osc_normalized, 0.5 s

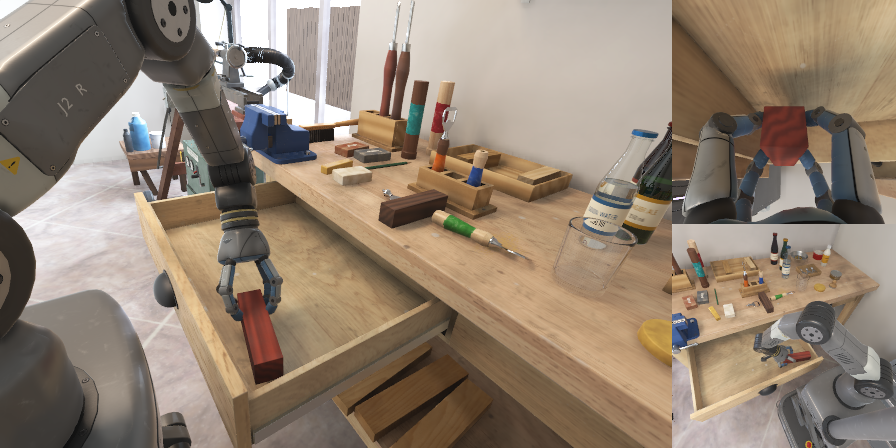R 292 138 792, -14 -57 -81, 55 -72 42, 52, tips 0 -32 122, 33 0 122, 0 33 122, -32 0 123. Camera 132 -266 1177, 54 70 -47, 81 -58 7

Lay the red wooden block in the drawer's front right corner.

[-0.054, -0.030, -0.232, 0.010, -0.012, -0.002, 0.42, 0.000, 0.000, 0.000, 0.000, 0.000, 0.000, 0.000, 0.000, 0.000, 0.000, 0.000, 0.000]
